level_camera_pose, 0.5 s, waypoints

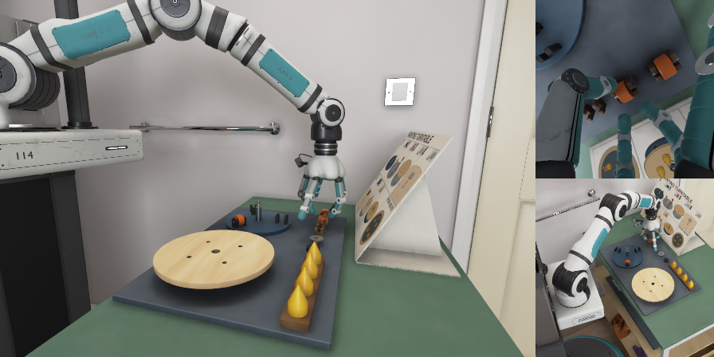R 148 230 738, 0 100 0, 95 0 -30, 41, tips 0 -28 146, 113 -37 129, 17 23 146, -17 23 147, -112 -37 129. Base. Camera 288, 0 19 98, 100 0 0
R537557434500600500595500470041t500500500i500500500m500500500r500500500l500500500 B500500500

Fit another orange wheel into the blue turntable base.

R537563434500600500595500470041i499501500l501501500
